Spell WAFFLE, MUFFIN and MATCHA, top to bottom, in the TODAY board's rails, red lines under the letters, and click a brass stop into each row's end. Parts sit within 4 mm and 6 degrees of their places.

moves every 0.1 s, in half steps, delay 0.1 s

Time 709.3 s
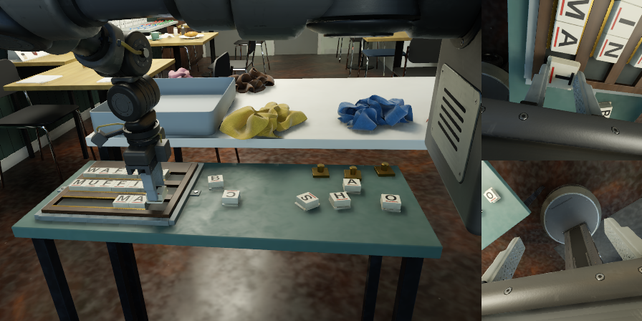C525 R620528376500600500587500450110e680441373 L447596422502599512514488598033e430499362

L500512500
L500522500
L499522498
L499514498
L499508496
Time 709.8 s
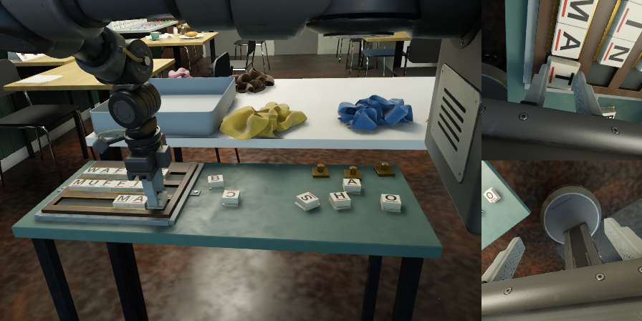C525 R619528376500600500587500450110e680441373 L447600422502599512514488598033e431499363

L501506494498500501500
L501506494489500502500
L502510499482500502500
L501510502482500502500
L495508503487500502500
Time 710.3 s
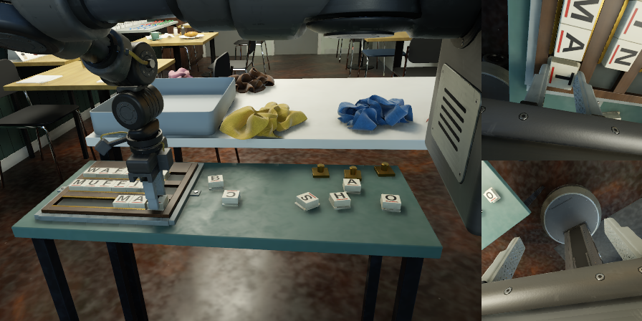C525 R620528376500600500587500450110e680441373 L447602421501600505514495599033e432500367

L477502506
L460502508498500501500
L450502507
L452500508
L468500507
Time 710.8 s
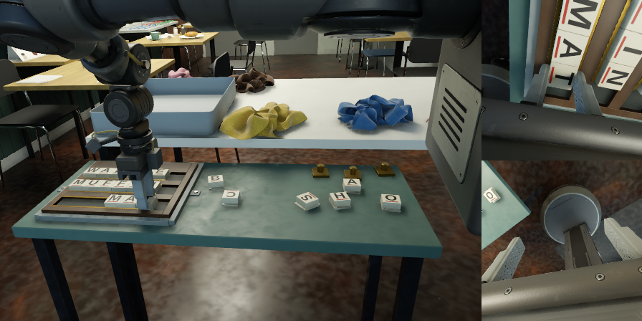C525 R620528375500600500587500450110e680441373 L439602422500600500514500599033e434501371

hold
hold
hold
L500500500500500500511
hold
hold
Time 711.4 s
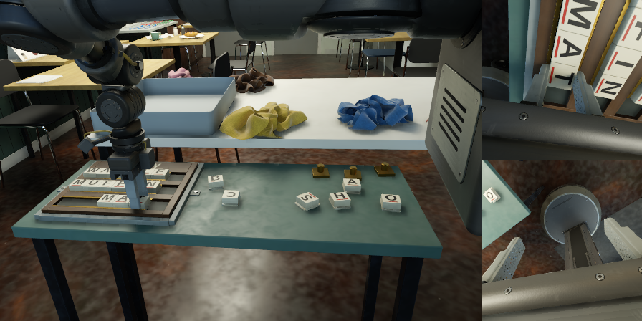C525 R620528376500600500587500450110e680441373 L436602423500600500514500599033e434501371

hold
hold
L502500499
L502488499
L504466499
L511456502500512500500
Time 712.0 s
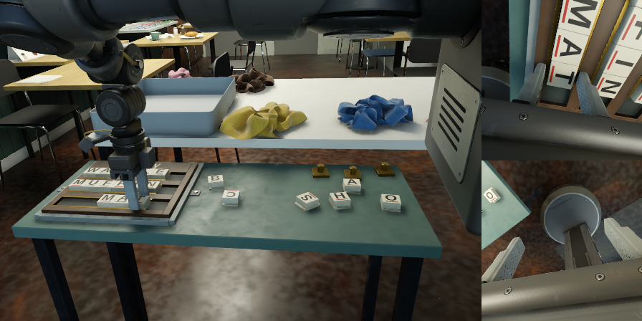C525 R619528376500600500587500450110e680441373 L437600423500600500514500599044e433500370

L521468503500532500500
L534488504500560500500
L548498507500586500500
L558500507500606500500
L563500508500614500500
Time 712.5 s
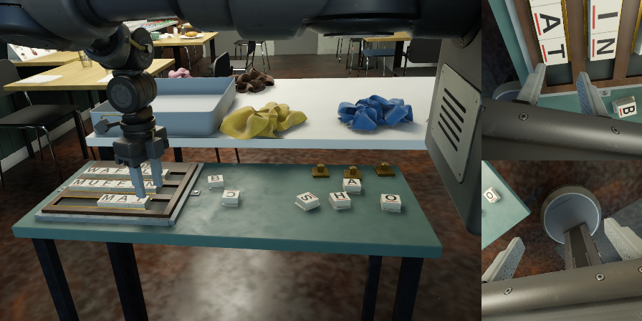C525 R619528376500600500587500450110e680441373 L444596424500600500557500582044e433500370

Re500500500 L563498508500616500500e512496528
L564498510500618500500
L563498511500618500500
L564502506500618500500
L562500507500616500500
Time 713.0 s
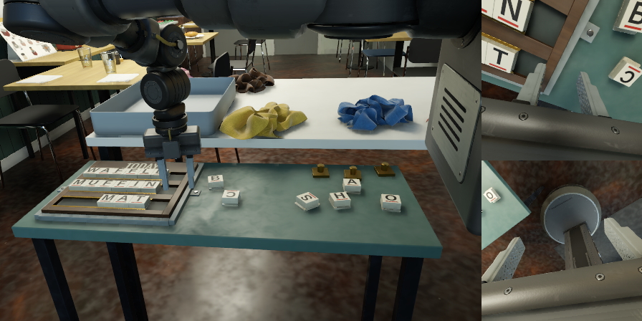C525 R620528376500600500587500450110e680441373 L460596426500600500600500497044e436499377

L563500508500618500500
L564500510500618500500
L564500510500618500500
L563502508500616500500e524498539
L562506507500614500500e528496542
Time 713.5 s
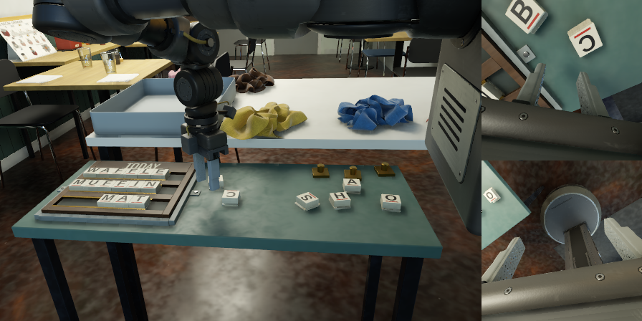C525 R620528376500600500587500450110e680441373 L475596429500600500551501414044e441500385

L555512507499600498500e526496538
L543520507499580498500
L527520504500552500500
L513512501500526500500
hold
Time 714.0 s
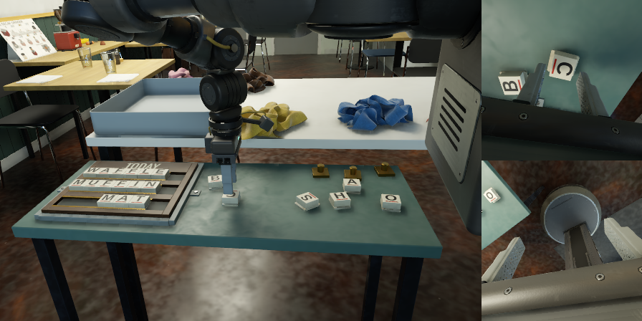C525 R620528376500600500587500450110e680441373 L486600430500600500485500401044e447500394

hold
hold
L500518500
L502536499
L501534497
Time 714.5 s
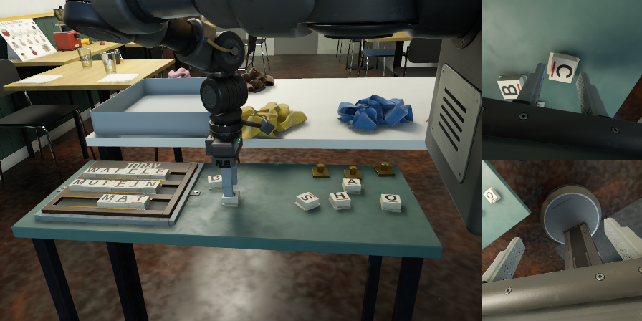C525 R620528376500600500587500450110e680441373 L486603430500600500484500401044e448502395

L500516500500500500460
L500504500500500500460
L502500499500500500460
L502500499500500500466
L500494500
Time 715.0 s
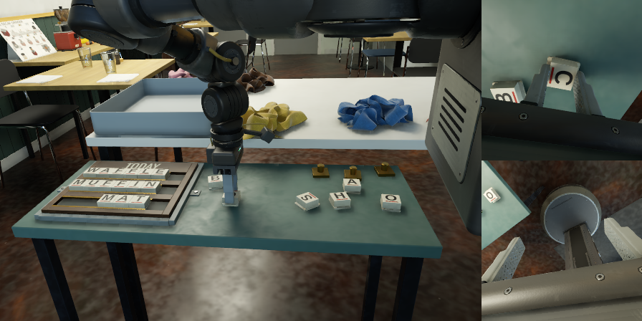C525 R620528376500600500587500450110e680441373 L486605430500600500484500401033e448503396

L497470499
L492444498500496500500
L486436497500478500500
L478448493498456501500
L470470491497426499500
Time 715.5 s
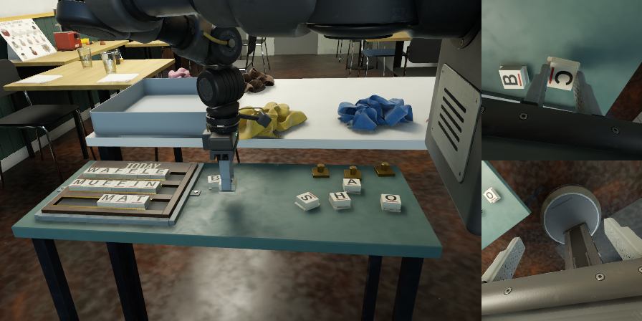C525 R620528375500600500587500450110e680441373 L484596429500600500493500400033e446500393

L459490489494404499500
L452500489494388499500
L451500487496384498500
L452498489498384497500
L452500489498384497500
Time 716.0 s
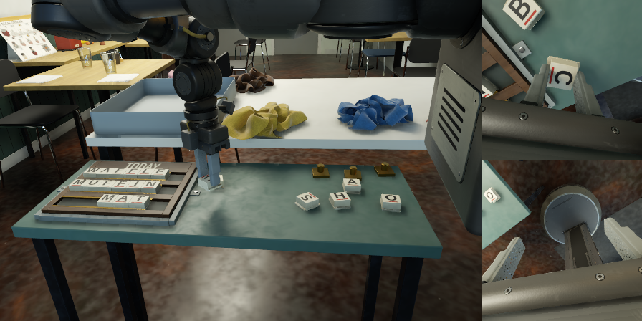C525 R619528376500600500587500450110e680441373 L474593427503600498571496430033e440499385

L453500491498382497500
L453500491498382497500
L453498491499382496500
L450500490501384494500
L450500490502382496500
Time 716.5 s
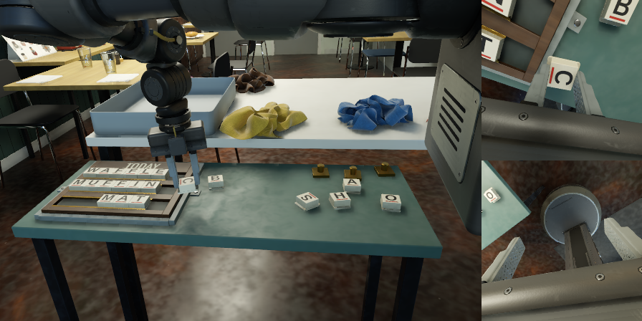C525 R619528376500600500587500450110e680441373 L462593424508600502597492522033e435500374

L448500491502382496500
L451502492503386498500
L451506492503390498500
L461512492503408498500
L471516496503432501500
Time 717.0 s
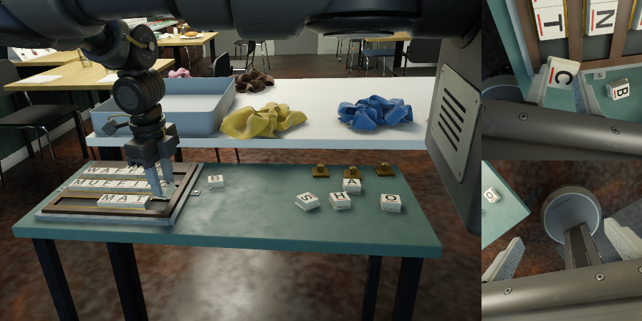C525 R620528376500600500587500450110e680441373 L450594422504599511537489592033e431498363

L483512497503462501500
hold
L500500500500498500500
hold
hold
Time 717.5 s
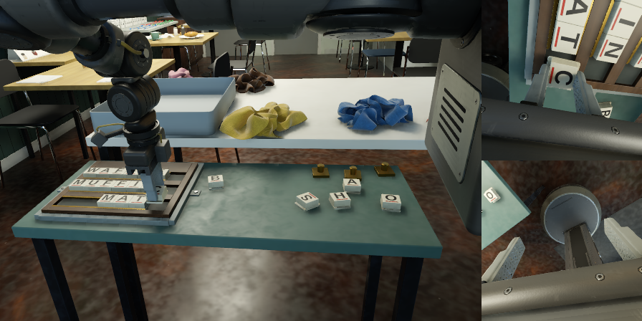C525 R620528376500600500587500450110e680441373 L447596422502599512514487598033e430498362

L500512500
L499522498
L499522498
L499514498
L499508496
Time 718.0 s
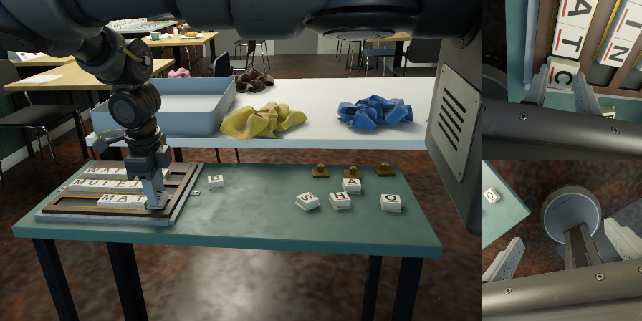C525 R619528376500600500587500450110e680441373 L447600422502599512515488598033e431499363

L500506493497500499500
L501506494488500501500
L502510499482500502500
L501512502481500503500
L495508503487500502500
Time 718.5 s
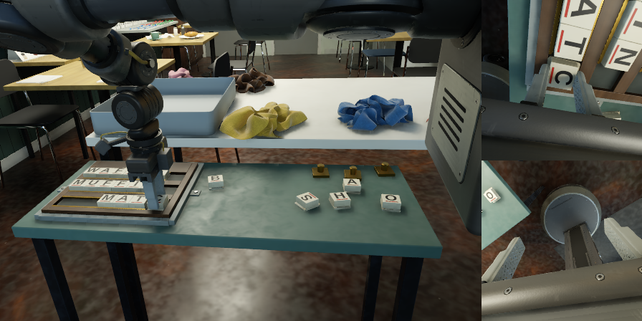C525 R620528376500600500587500450110e680441373 L447602421501600504515495599033e432500367

L477502506494500502500
L458502506
L450500507
L451500506
L470500506
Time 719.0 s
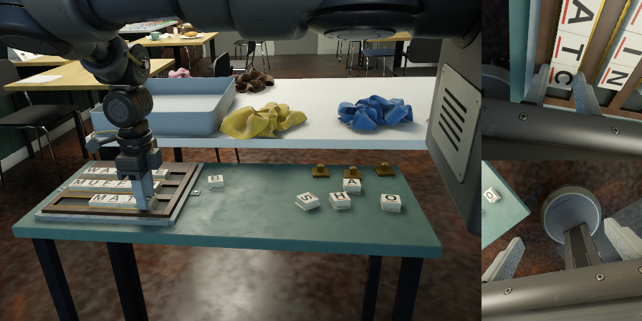C525 R620528375500600500587500450110e680441373 L439602422500600500515500599033e434501371

L487500502
L498500501
hold
hold
L500500500500500500511
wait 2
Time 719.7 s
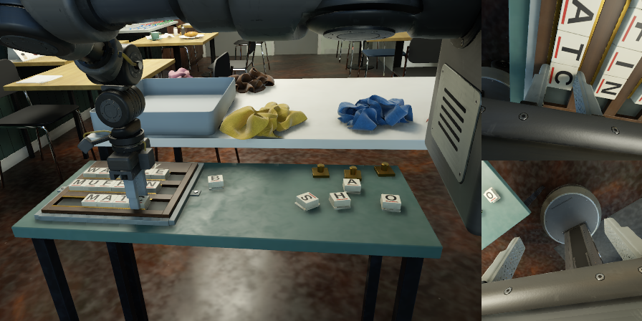C525 R620528376500600500587500450110e680441373 L436602423500600500515500599033e434501371

hold
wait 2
L503488501
L504466499
L519456499500498500500
L542468498
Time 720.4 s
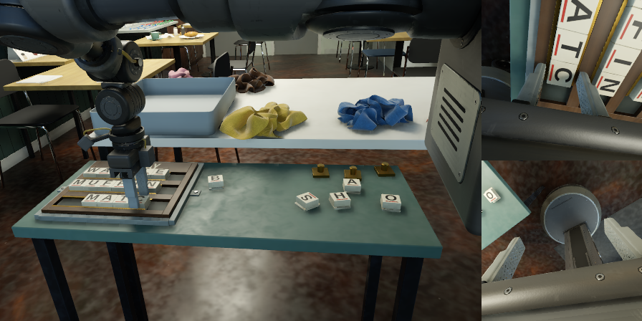C525 R619528376500600500587500450110e680441373 L437600423500600500515500599044e433500370

L575486501500496500500
L605498499500494500500
L627500499500492500500
L636500498499492498500
L640500498499492498500
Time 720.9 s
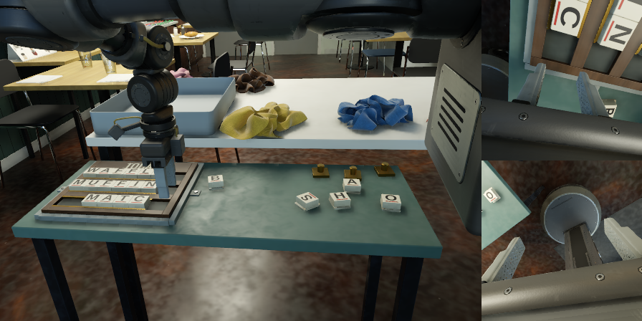C525 R619528376500600500587500450110e680441373 L459596423499600501510499600044e435501375

L641500499499492498500e542514578
L643500498500492500500e549510585
L641498499500490500500
L640500498499490498500
L641500499499490498500e585508599
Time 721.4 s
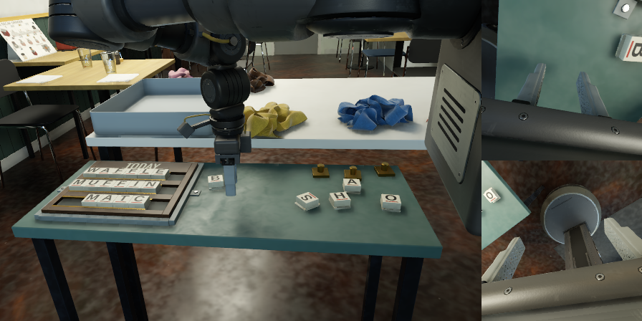C525 R620529376500600500587500450110e680441373 L490596423500600501503499600044e445504391

L640500498499492498500e603490604
L640498498500492500500e618478604
L636500498500492500500e624484593
L636506498500492500500e631498581
L620514499499492498500e615510560
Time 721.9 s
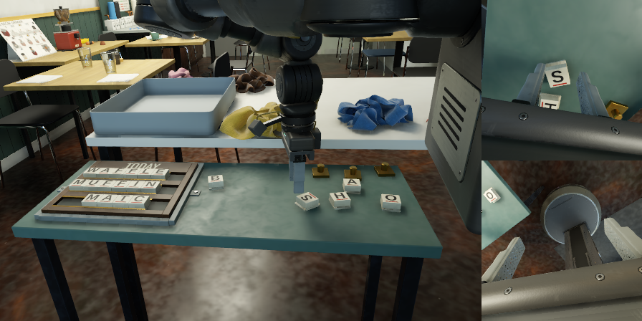C525 R620528376500600500587500450110e679441373 L525596422500600500496499600044e470502416

L595520499499494498500
L559520499
L528512498500498500500
hold
L500500500
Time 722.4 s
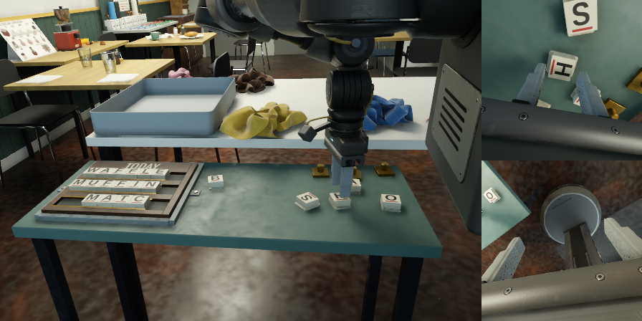C525 R620528376500600500587500450110e680441373 L545600422500600500491500600044e491506425

hold
L500502500
L500518500
L498536501
L498532501
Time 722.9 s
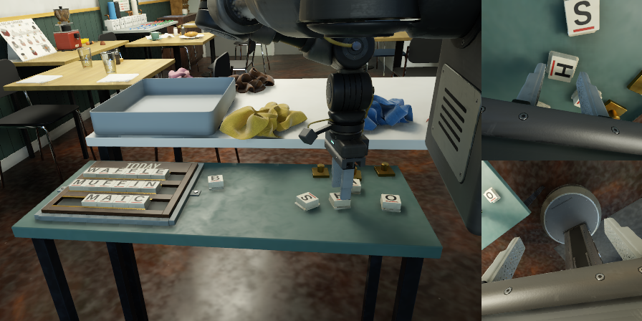C525 R620528376500600500587500450110e680441373 L545602422500600500491500600044e491506425

L500518500500500500460
L500504500502500499460
L502500499500502500460
L500498500500500500490
L500494500500500500490
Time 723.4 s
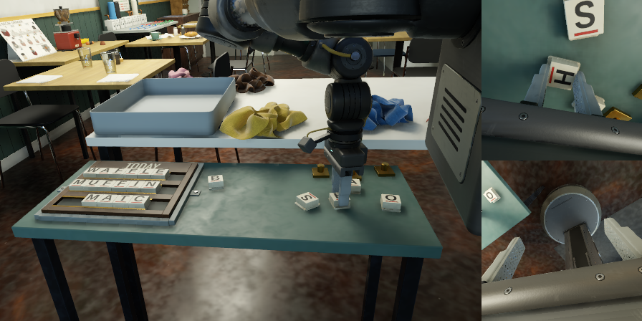C525 R620528376500600500587500450110e680441373 L545605422500600500492500600033e491510425

L497470499500500500490
L490444499
L469436501502502499500e466446492
L441448498503504501500e447440482
L408470499503506501500e413452464
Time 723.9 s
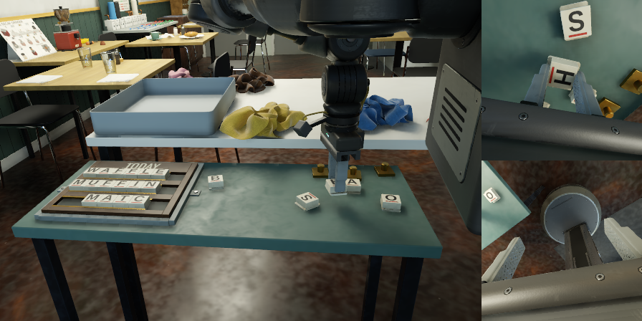C525 R620528376500600500587500450110e680441373 L541596422500600501492499600033e488503424

L379488499503508501500e386474441
L359500498503508501500
L355500498506510501500
L355502498506510501500
L357500499506510501500
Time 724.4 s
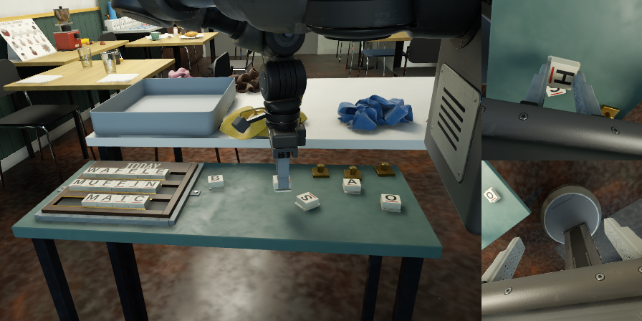C525 R619528376500600500587500450110e680441373 L510593422500600504500496600033e461497409

L356500500506508501500
L356498500506510501500
L356500500506510501500
L357500499507510500500
L359504498507510500500
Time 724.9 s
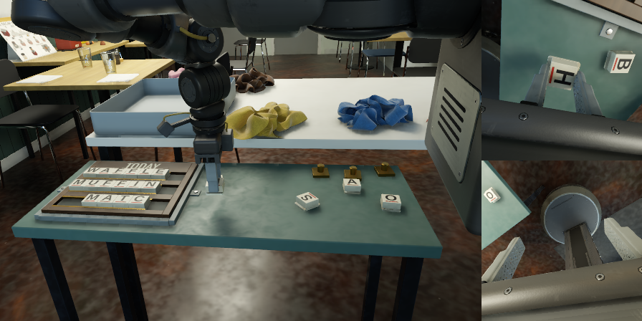C525 R619528376500600500587500450110e680441373 L475593422501600508508492599033e438498380

L365506499506510501500
L389512500503508501500
L419516501503506501500
L455512501
hold
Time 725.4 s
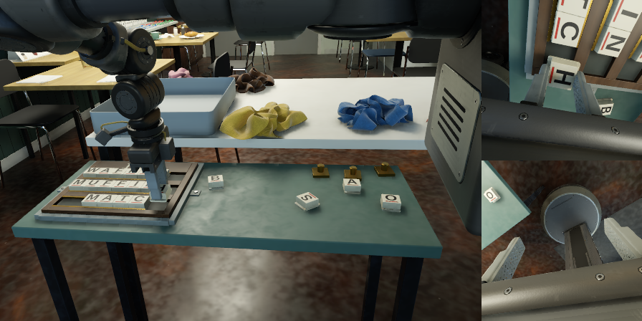C525 R619528376500600500587500450110e680441373 L448596422502599511514488598033e431499362

hold
hold
hold
hold
L500512500
L500524500
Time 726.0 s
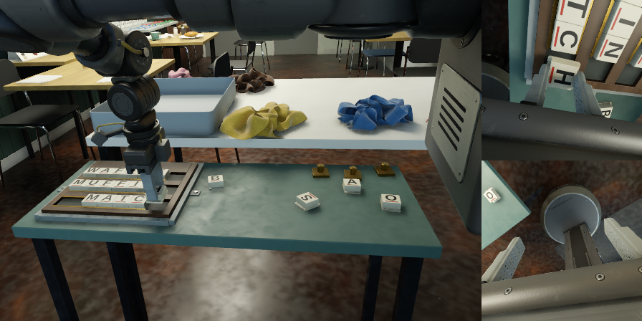C525 R619528376500600500587500450110e680441373 L447596422502599512515488598033e430499362

L502524499
L501516497
L499508496
L500504493498500501500
L501506494491500501500
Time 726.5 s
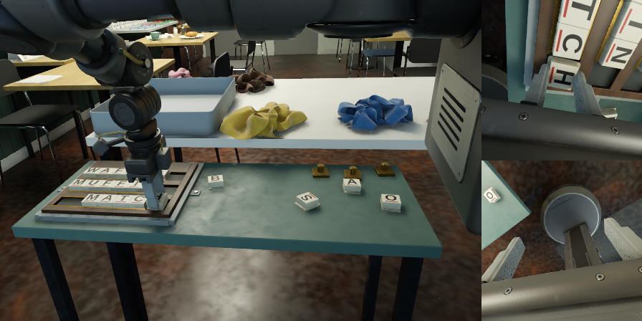C525 R619528376500600500587500450110e680441373 L447601421502599512515488598033e431499363

L502510499482500502500
L499510503481500503500
L495508503485500503500
L477502506
L460500508
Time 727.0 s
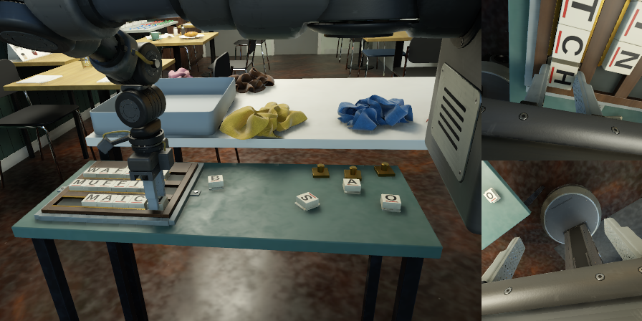C525 R620528376500600500587500450110e680441373 L446602422500600500515500599033e434500371

L450500507
L452500508
L469500504
L488500503
hold
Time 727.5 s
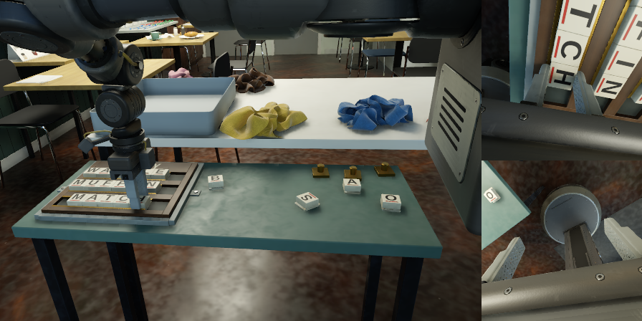C525 R619528376500600500587500450110e679441373 L437602423500600500515500599033e434500371

hold
hold
L500500500500500500511
hold
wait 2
L502500499
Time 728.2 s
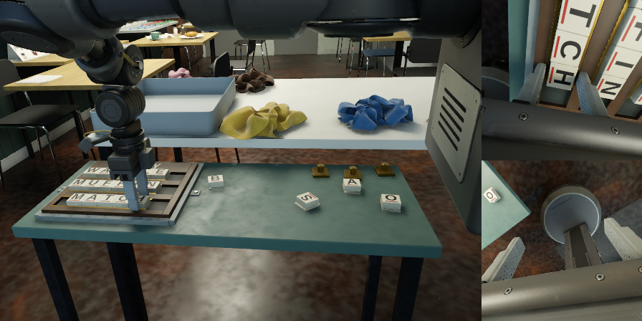C525 R620528376500600500587500450110e680441373 L436602423500600500515500599044e434500372

hold
L502488499
L504464499
L518456502
L539468505
L570488508
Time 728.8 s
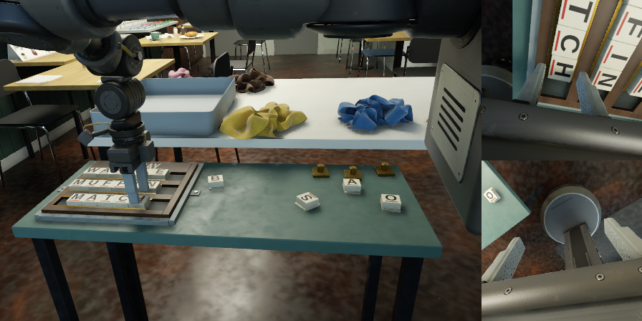C525 R619528376500600500587500450110e680441373 L438597423500600500514500599044e433499370

L604496515
L625500515e521496553
L635500515e529494565
L638498516e538492575
L635500515e547496582
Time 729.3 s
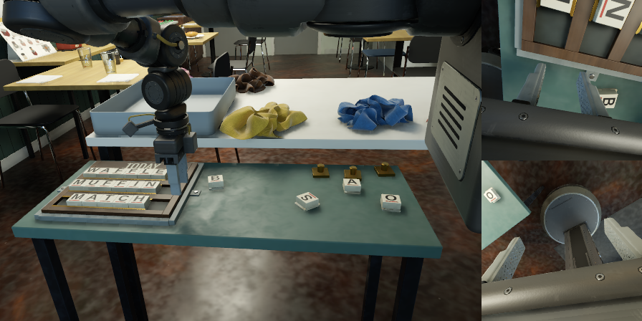C525 R619528376500600500587500450110e679441374 L462596426500600500515500599044e437499379

L637500514
L635500515
L635498515
L638498516
L638500516e595502588
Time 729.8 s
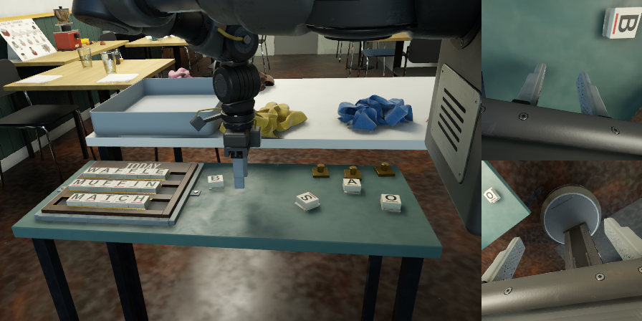C525 R619528376500600500587500450110e679441373 L499596431500600500514500599044e456499404

L638500516e604504584
L636500517e609500576
L637500514
L634500517
L633506515
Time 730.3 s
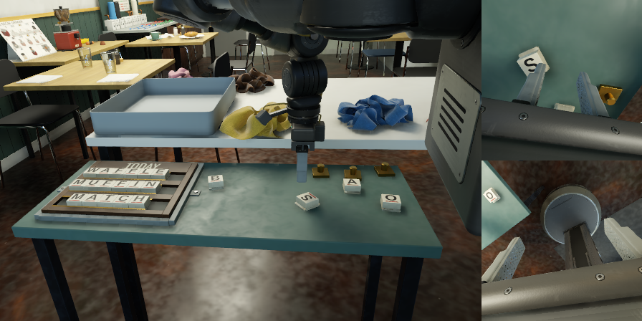C525 R620528376500600500587500450110e679441373 L533596435500600500515500599044e483500423

L617512513
L593522510
L558520507
L526512502
L507502500
